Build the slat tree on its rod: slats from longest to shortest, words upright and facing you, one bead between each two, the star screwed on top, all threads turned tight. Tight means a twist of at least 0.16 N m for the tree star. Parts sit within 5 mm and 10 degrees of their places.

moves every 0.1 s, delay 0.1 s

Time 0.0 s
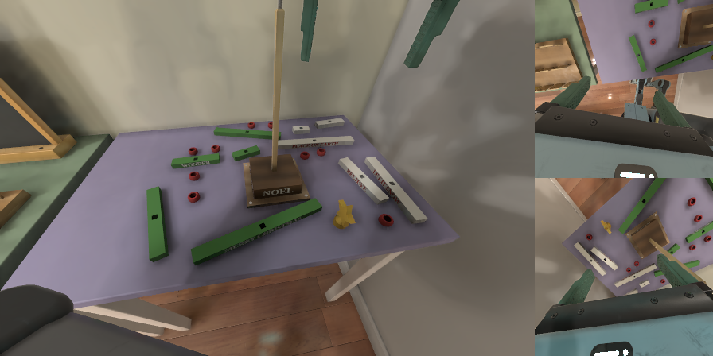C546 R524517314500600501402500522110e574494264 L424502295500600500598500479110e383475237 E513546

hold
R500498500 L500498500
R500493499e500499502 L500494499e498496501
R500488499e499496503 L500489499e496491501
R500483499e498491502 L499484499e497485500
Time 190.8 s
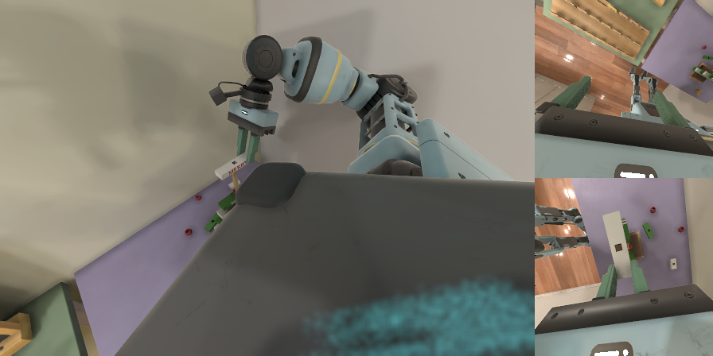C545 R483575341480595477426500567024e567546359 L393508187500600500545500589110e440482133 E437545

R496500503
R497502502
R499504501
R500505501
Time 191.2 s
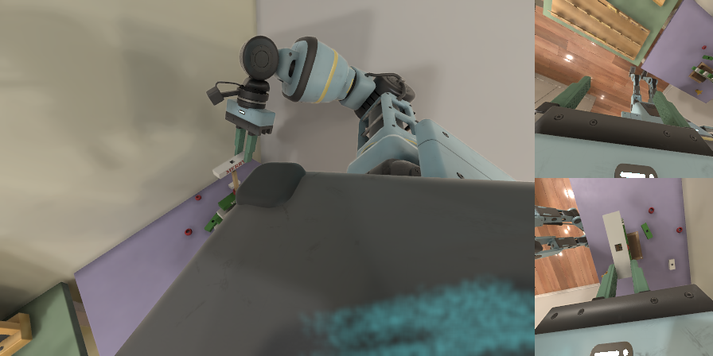C545 R481575342480595477426500567024e566545360 L393508187500600500545500589110e440482133 E437545

R500505500
R500506500
R500506500
R500505500
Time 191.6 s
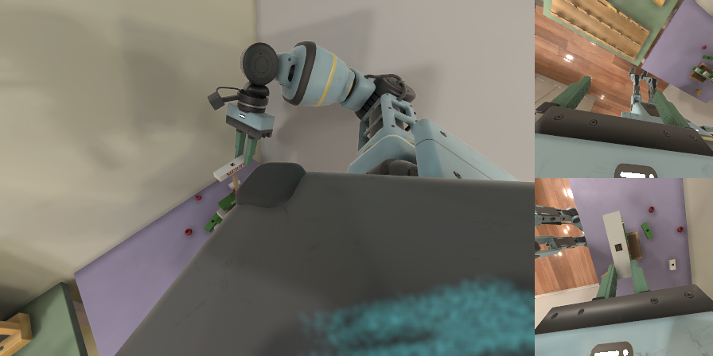C545 R482578342480595478426500567024e567546360 L393508187500600500545500589110e440482133 E437545

R500505500
R500505500
R500505500
R500505500
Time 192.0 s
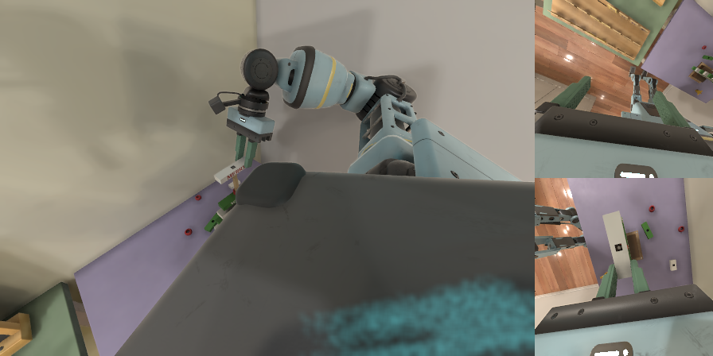C545 R481580342480595478426500567024e567546359 L393508187500600500545500589110e440482133 E437545

R500505500
hold
hold
hold
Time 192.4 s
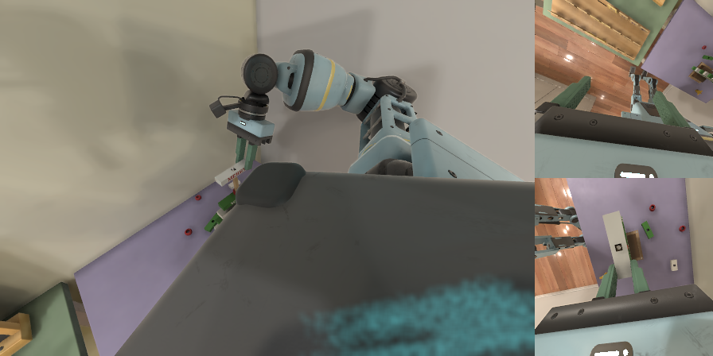C545 R481582342480595478426500567024e568546359 L393508187500600500545500589110e440482133 E437545

R500509500
R500518500500500499500
R501524500
R500526500
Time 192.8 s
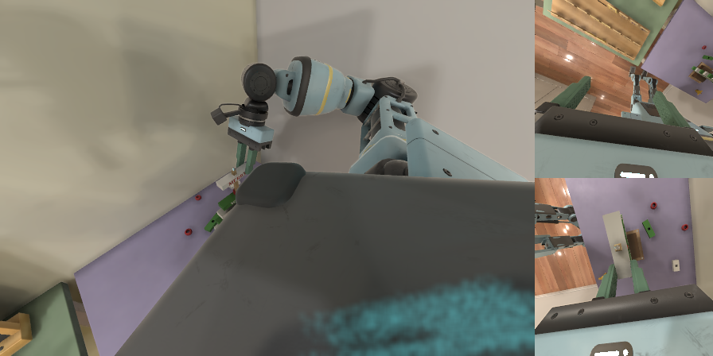C545 R481587342481596477426501567024e568547359 L393508187500600500545500589110e440482133 E437545

R500524500
R500518500501500500500
R500512500
R500507500
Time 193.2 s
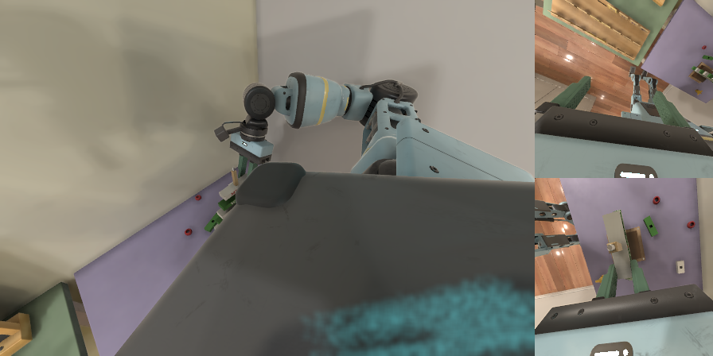C545 R482596342481596478426501567024e569548359 L393508187500600500545500589110e440482133 E437545

R500503500
hold
hold
R500500500500500500514
hold
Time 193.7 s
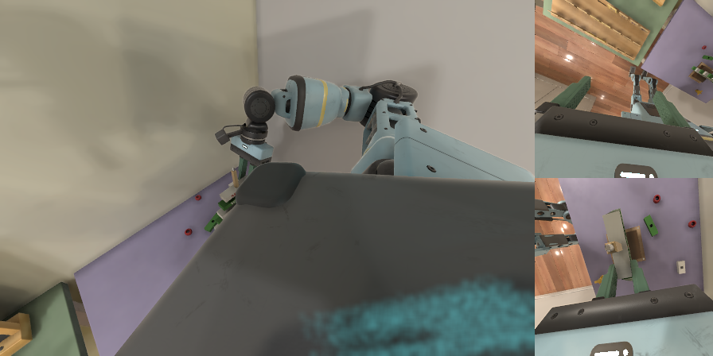C545 R482598342481596478426500567024e569548358 L393508187500600500545500589110e440482133 E437545

hold
hold
R501498501
R504488508499499500500
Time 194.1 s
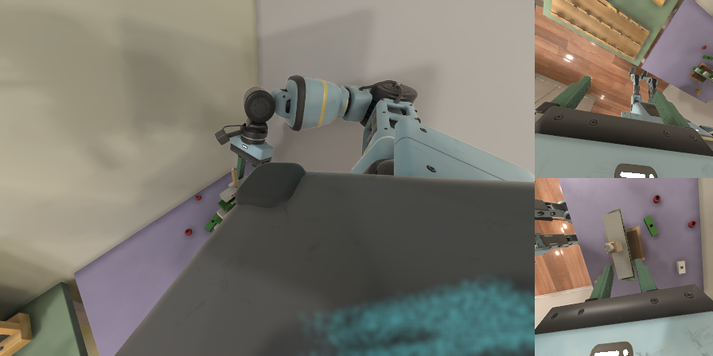C545 R482598342481596478426501567038e569548358 L393508187500600500545500589110e440482133 E437545

R507477516498498500500
R510471521499497499500
R510470523499496498500
R506476520501494497500
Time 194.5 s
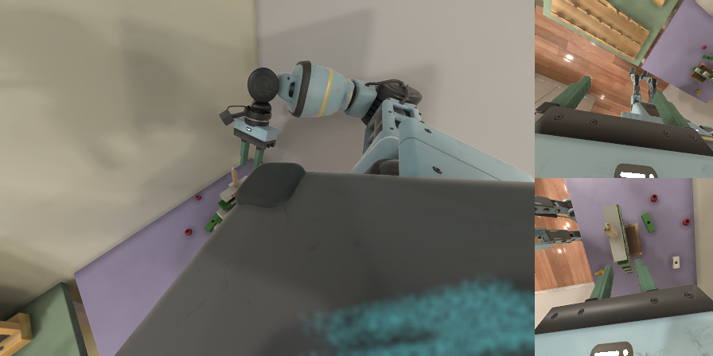C545 R485587349483595476423502564038e570548358 L393508187500600500545500589110e440482133 E437545

R502484517503491496500
R496492518506486493500
R490497523509482491500
R483498528510482492500e464487512
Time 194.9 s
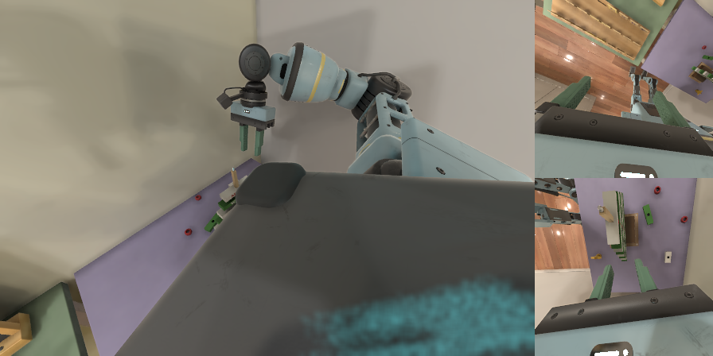C545 R485581358494598480414506551038e565545360 L393508187500600500545500589110e440482133 E437545

R478497532509485494500e464486510
R474494531506491498500e467486507
R474493526
R479493519501500502500
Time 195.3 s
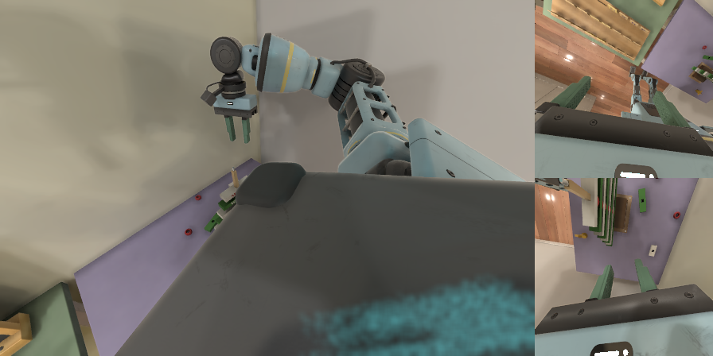C545 R475579371504599489406507535038e549540364 L393508187500600500545500589110e440482133 E437545

R485496512500501502500
R493498506
hold
R500500500
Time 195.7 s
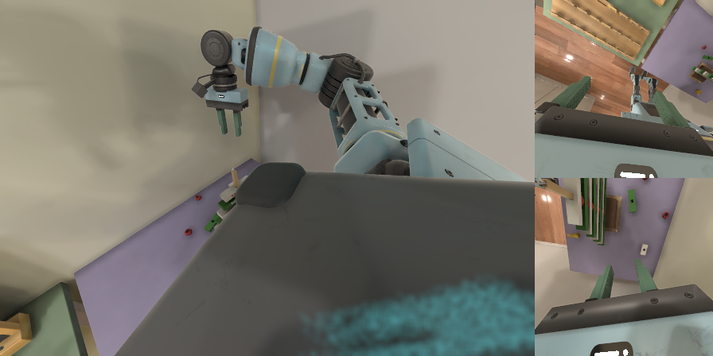C545 R470578375502599489407506535038e543538365 L393508187500600500545500589110e440482133 E437545

hold
R499502499
R493509494498501501500
R485518487496501502500
R476528480493500503500
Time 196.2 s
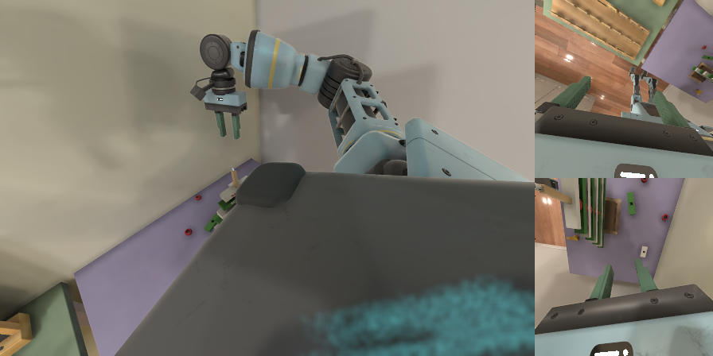C545 R468580374501599487407505536038e542538365 L393508187500600500545500589110e440482133 E437545

R468537475491500504500
R465541472491501505500
R464540471491501505500e476510501
R464539471491500505500e473510500
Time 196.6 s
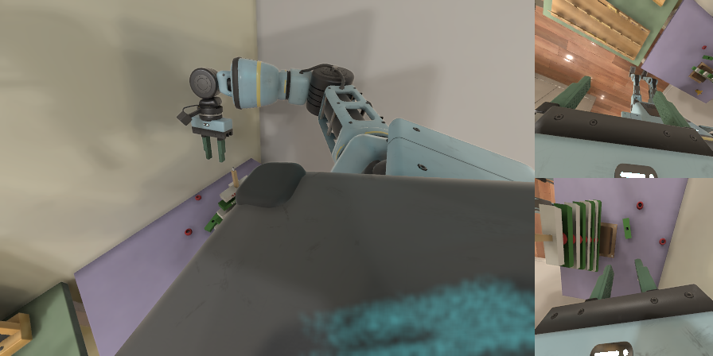C545 R454596362495597475407505536038e535542366 L393508187500600500545500589110e440482133 E437545

R464538470491498505500e471512498
R464538468492497505500
R464538468493498505500
R468541468494498504500
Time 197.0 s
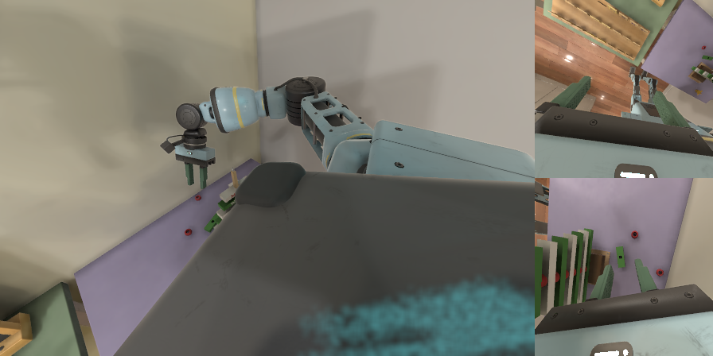C545 R438614349490592463406503533038e521547365 L393508187500600501545500589110e440482133 E437545

R471541468494499504500
R477543471495500503500e474522491
R482542477496500502500e477521491
R487537484497500502500
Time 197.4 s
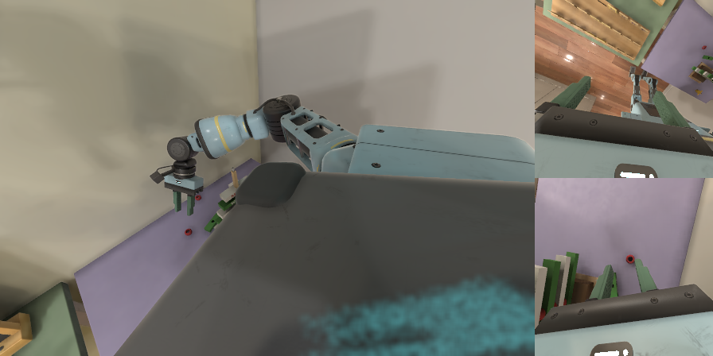C545 R427632336487588455405501531038e508557362 L393508187500600500545500589110e440482133 E437545

R493532490
R496523495
R499516498
R500508500
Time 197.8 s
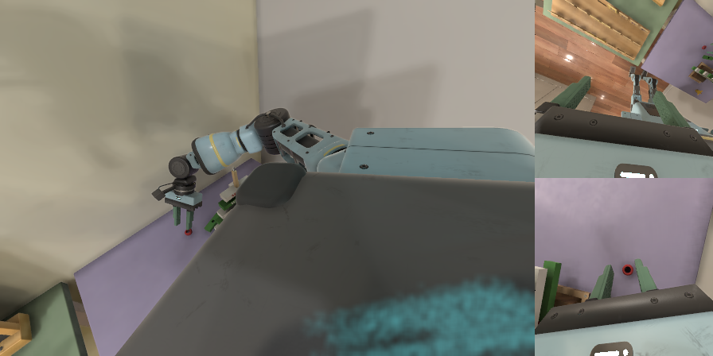C545 R424644332486587453405501531038e503565358 L393507187500600500545500589110e440482133 E437545

hold
hold
hold
R500507500
R500514500
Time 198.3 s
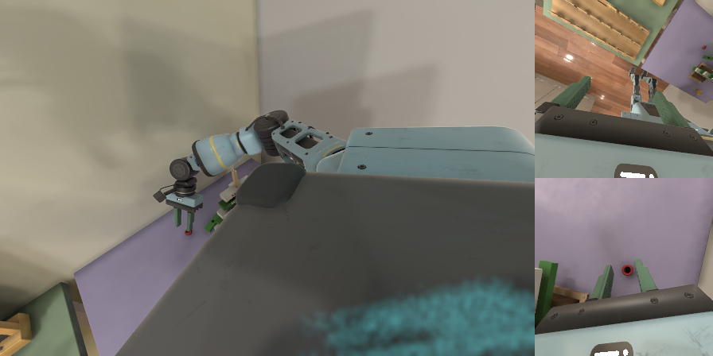C545 R424645332485587453405501531038e503566358 L393507187500600500545500589110e440482133 E437545

R500519500
R499518500
R500516499
R500512500
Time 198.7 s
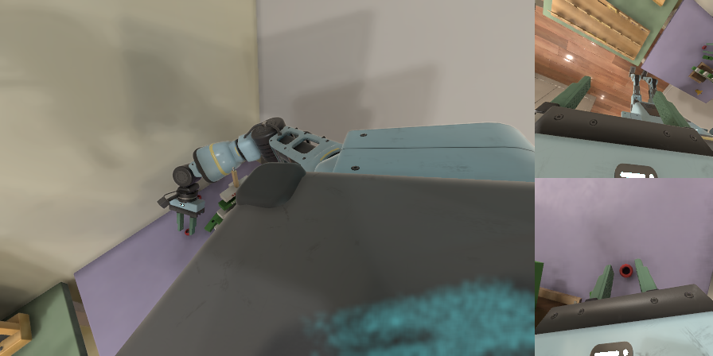C545 R424653332486587453405501531038e501570356 L393507187500600500545500589110e440482133 E437545

R500508500
R500505500
hold
R500501500500500500474
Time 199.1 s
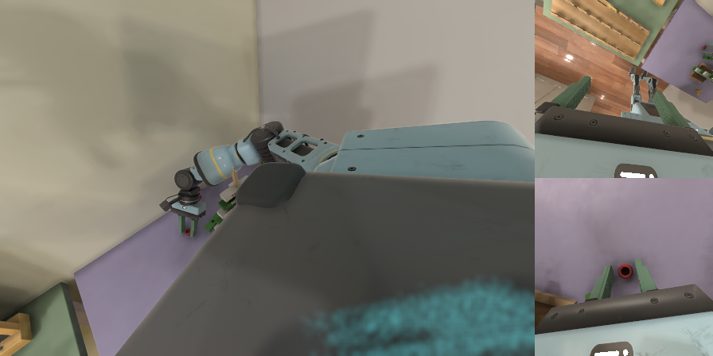C545 R424656332485587453405501531038e500572355 L393507187500600500545500589110e440482133 E437545

hold
hold
hold
R500498500
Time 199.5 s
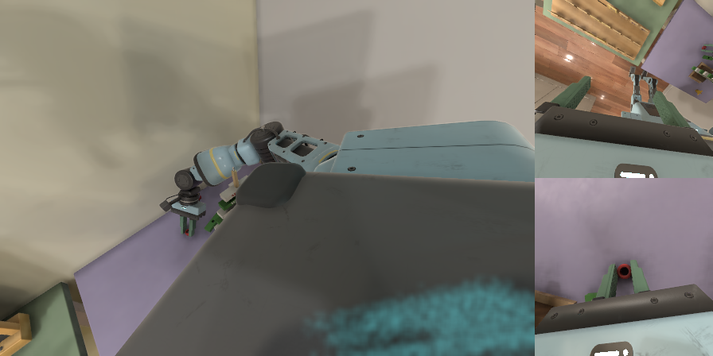C545 R424656332485587453405501531024e500573355 L393507187500600500545500589110e440482133 E437545

R501487500e502489504
R502473501500499500500
R504457502500498500500
R510447502500497500500
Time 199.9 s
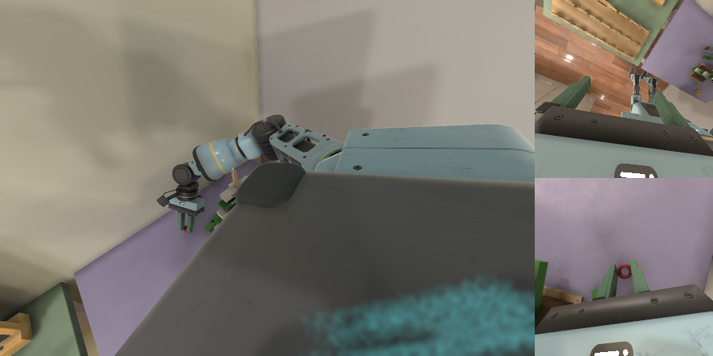C545 R425649332486587453405501530024e501569357 L393508187500600501545500589110e440482133 E437545

R517442504500495500500
R524444506499493499500e525471512
R528446508499491499500e526473510
R531447509499489500500e527477508
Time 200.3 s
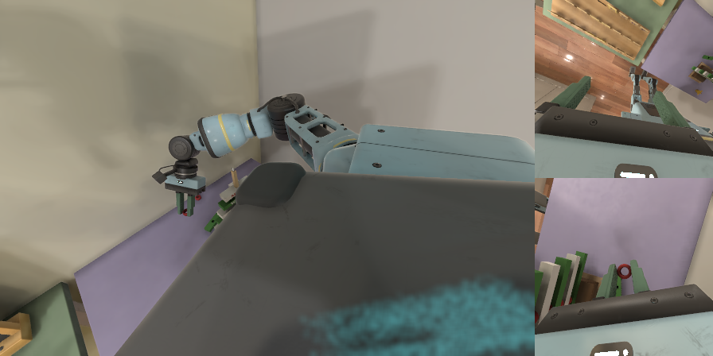C545 R432624334489587452403500523024e511557363 L393508187500600501545500589110e440482133 E437545

R533448509499488500500e528480507
R533448509500488499500e526481505
R534448508500488499500e524483503
R533446509500489500500e524482501
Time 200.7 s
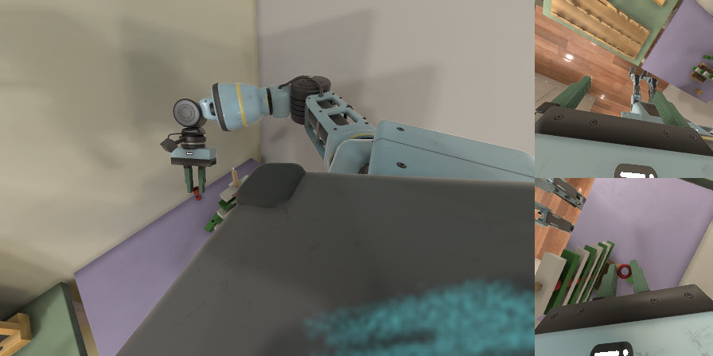C545 R447601338498587451400500506024e524547365 L393507187500600500545500589110e440482133 E437545

R533448509499491499500
R532450509499492499500
R531458507499493499500
R530467503500495499500
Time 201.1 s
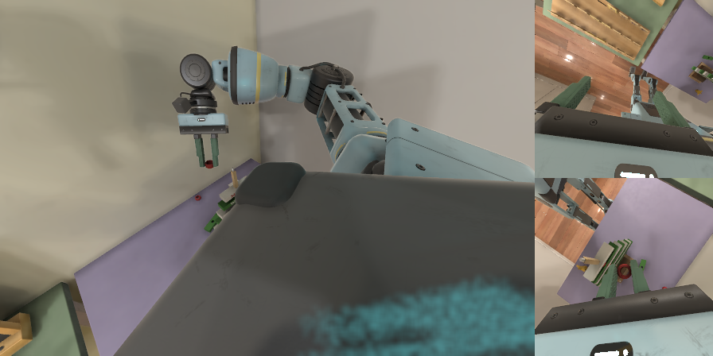C545 R460579342504587451400500493024e534541366 L393508187500600500545500589110e440482133 E437545

R530482498500496499500
R528496494
R521505494499499500500
R513507495
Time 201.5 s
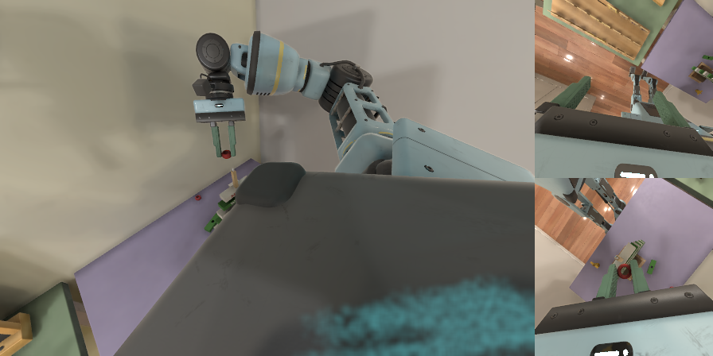C545 R473573341507587451401501489024e543541365 L393508187500600501545500589110e440482133 E437545

R506504497
hold
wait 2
R500501499
R500501496
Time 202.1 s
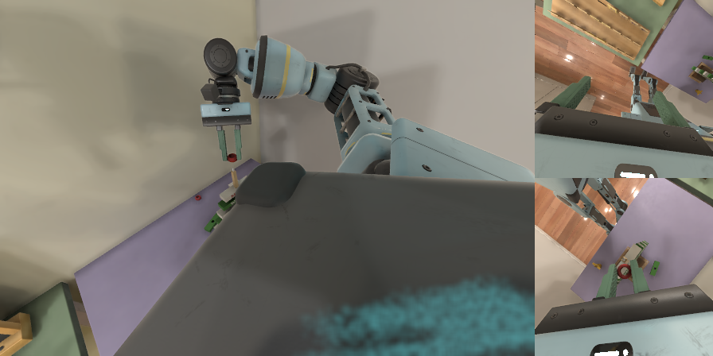C545 R475575340507587451401501488024e547542365 L393508187500600500545500589110e440482133 E437545

R500500495
R501500494
R501500494
R501500495
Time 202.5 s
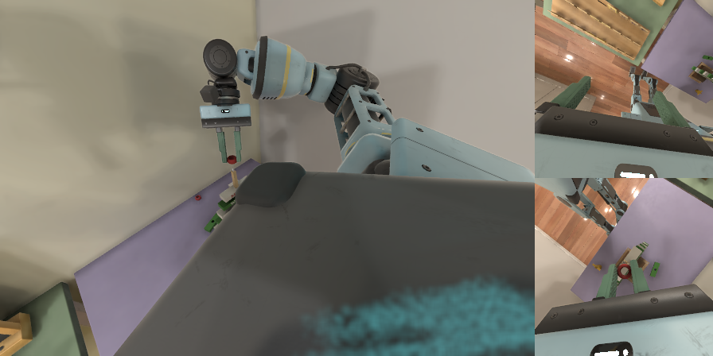C545 R476575338507587451401501488024e548542365 L393508187500600500545500589110e440482133 E437545

R500500495
R500501494
R500501494
R501502496
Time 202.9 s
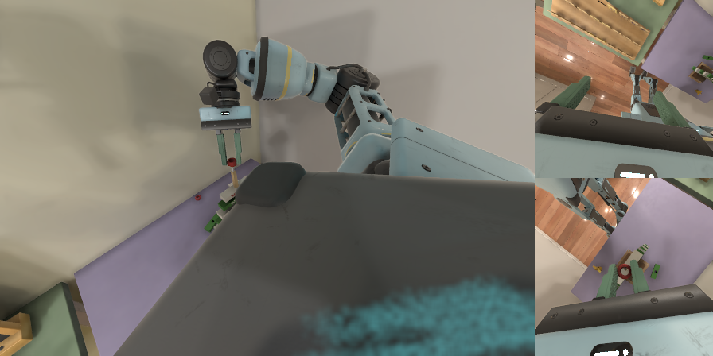C545 R476575335507587451401501488024e548542365 L393508187500600500545500589110e440482133 E437545

R501504497
R500506499
R500506500
R500505500
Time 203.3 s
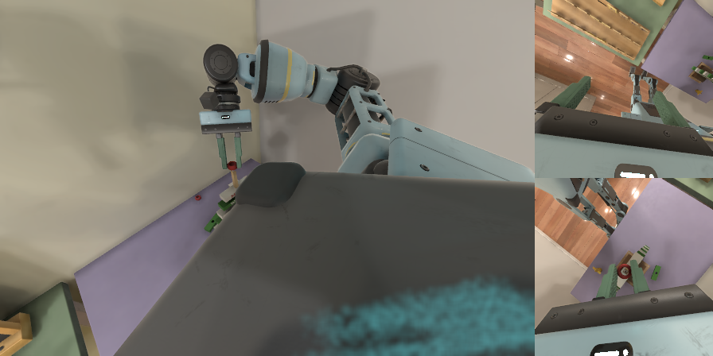C545 R476577334507587451401501488024e548542365 L393508187500600500545500589110e440482133 E437545

R500505500
R500506500
R500506500
R500506500
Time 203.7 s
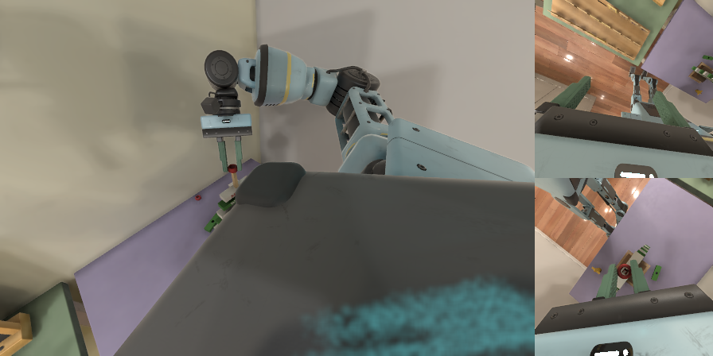C545 R476579334507587451401501488024e548543365 L393508187500600500545500589110e440482133 E437545

R500506500
R500506500
R500504500
R500502500
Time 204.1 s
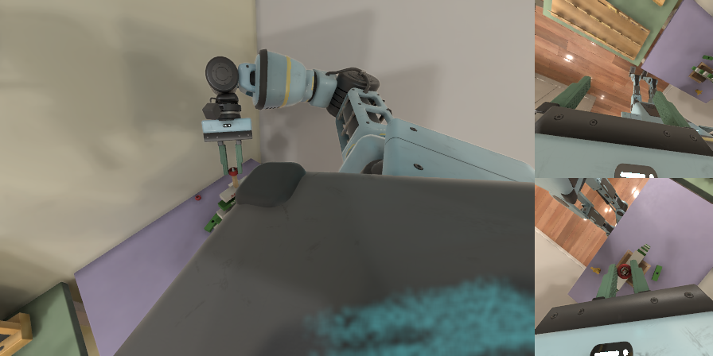C545 R476582334507587451401501488024e549544365 L393508187500600500545500589110e440482133 E437545

hold
hold
R500507500
R500514500
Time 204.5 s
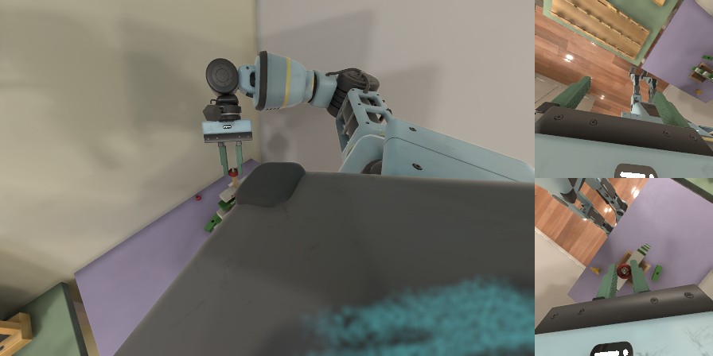C545 R476582334507587451401501488024e549544365 L393508187500600500545500589110e440482133 E437545

R500519500
R500520500
R500518500
R500514500
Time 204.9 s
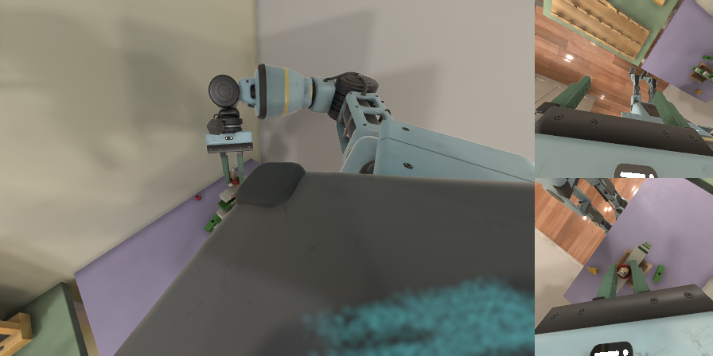C545 R476591334507587451401501488024e549545365 L393508187500600500545500589110e440482133 E437545

R500509500
R500506500
hold
hold
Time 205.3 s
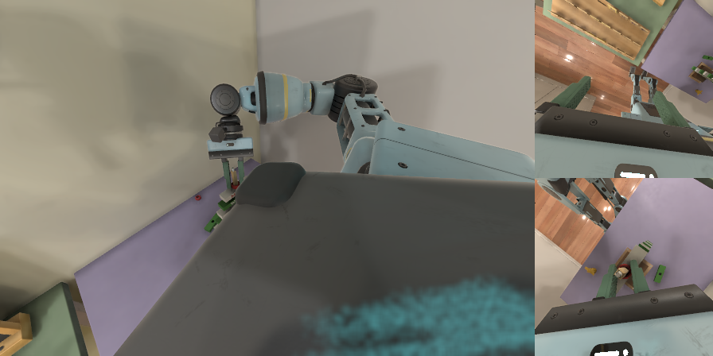C545 R476594334507587451401501488024e549547365 L393508187500600500545500589110e440482133 E437545

R500501500501500500514
hold
R500500500500500500500
hold
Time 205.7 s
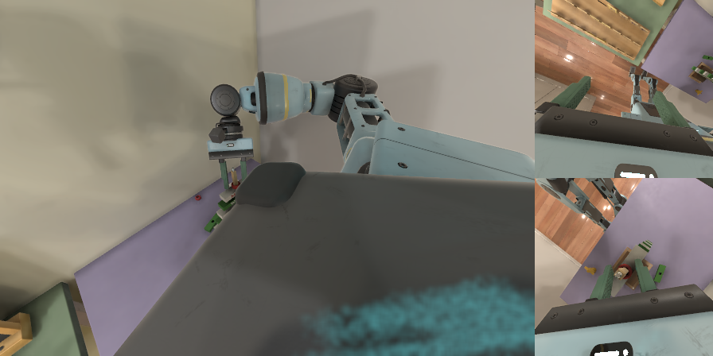C545 R476594334507587451401501488038e549547365 L393508187500600500545500589110e440482133 E437545

R500499502
R498494511
R496489522500501500500
R492490528501503500500
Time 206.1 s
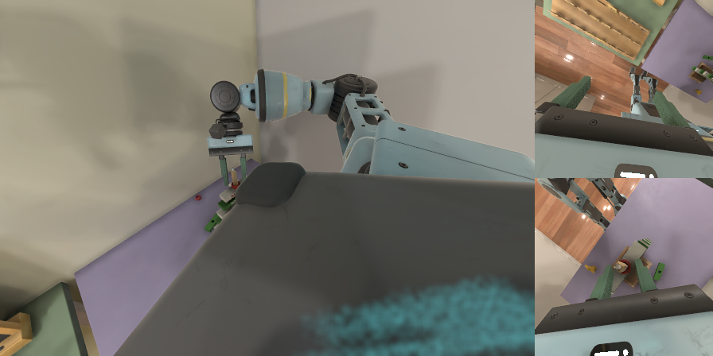C545 R475593338506587451401501488038e549546365 L393508187500600500545500589110e440482133 E437545

R489497528502505500500e494495501
R484513520504508500500
R480528511505512500500
R475544506506517500500
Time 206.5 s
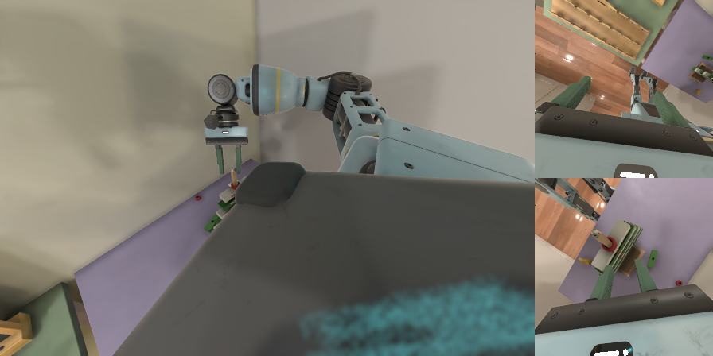C545 R469595348502589454400501498038e546545365 L393508188500600500545500589110e440482133 E437545

R471552504508520500500
R470557502508520499500e480509502
R470557502507519498500e474510502
R472554502506516499500e471513501
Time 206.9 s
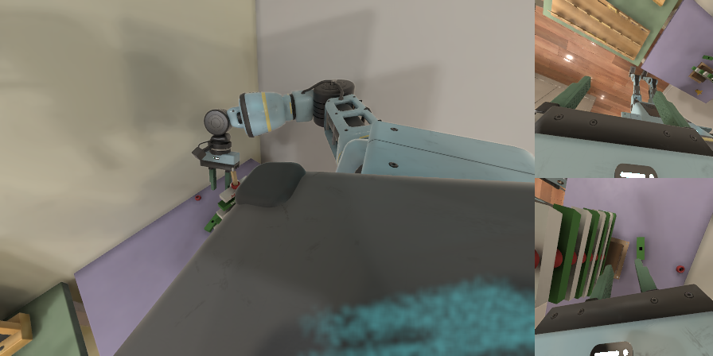C545 R458618349492593465404502526038e539549366 L393508187500600500545500589110e440482133 E437545

R476551501505512499500e472515499
R483544501503507500500e477514498
R491537500501504500500
R496527500501502500500
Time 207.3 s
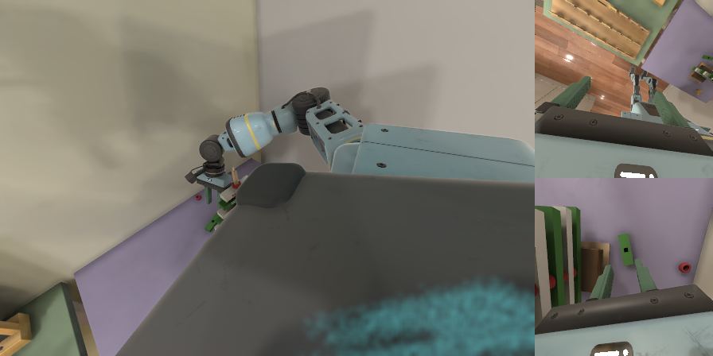C545 R449638350489595472409501541038e527554366 L394507187500600500545500589110e440482133 E437545

R498517500
R499508500
hold
R501500500
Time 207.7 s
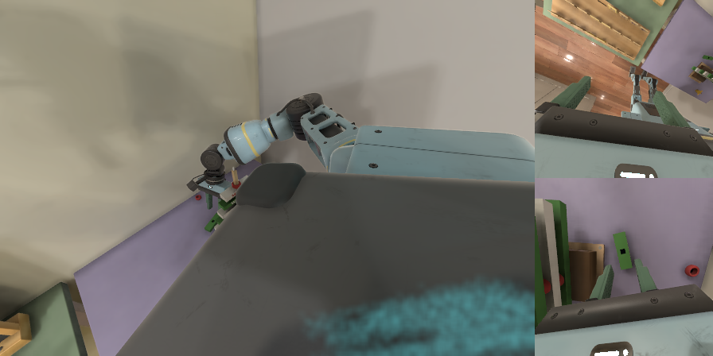C545 R449644350488596473409501542038e524558365 L394507187500600500545500589110e440482133 E437545

hold
hold
hold
R500508500
R500516500
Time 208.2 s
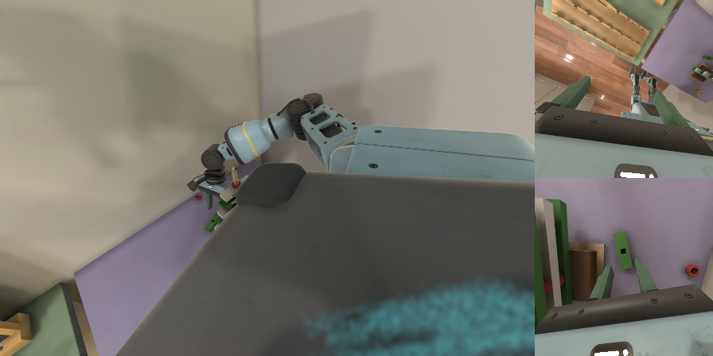C545 R449644350488596473409501542038e524558365 L394507187500600500545500589110e440482133 E437545

R500520500
R500520501
R500518500
R500514500
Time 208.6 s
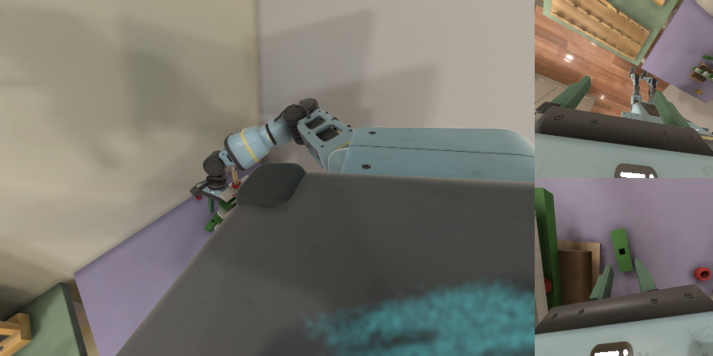C545 R449652350489596473409501541038e522561364 L394507187500600500545500589110e440482133 E437545

R500509500
R500505500
R500502500
R500501500500500500474
